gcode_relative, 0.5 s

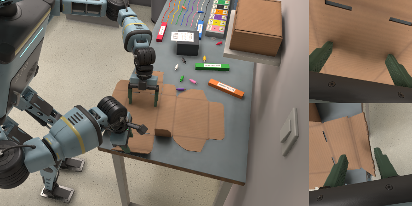R 553 -199 893, 14 15 -98, 7 -99 -14, 50. L 546 62 817, 2 -38 -93, 100 6 0, 100. Base. Camera 752 -746 1760, -12 65 -75, 98 19 0

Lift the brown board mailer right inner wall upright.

T1 G91 G1 X-0.6 Y16.4 Z-26.9 A-4.0 B0.0 C-0.6 S21.4
T2 G91 G1 X0.0 Y0.0 Z0.0 A0.0 B0.0 C0.0 S100.0
